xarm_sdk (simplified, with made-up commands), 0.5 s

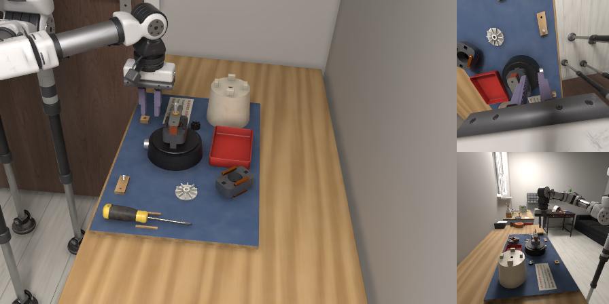R 618 -48 179, 0 -1 -100, -95 -32 0, 22. Base. Camera 1122 -900 827, -26 75 -61, 92 38 8
arm.set_servo_cartesian([617.9, -48.1, 179.1, 179.7, -0.4, -71.4])
arm.set_gripper_position(167)
base.move(0.0, 0.0, 0.0)

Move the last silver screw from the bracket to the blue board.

arm.set_servo_cartesian([641.0, 42.1, 196.2, 179.7, -0.2, -71.3])
base.move(-0.1, -0.3, 0.0)
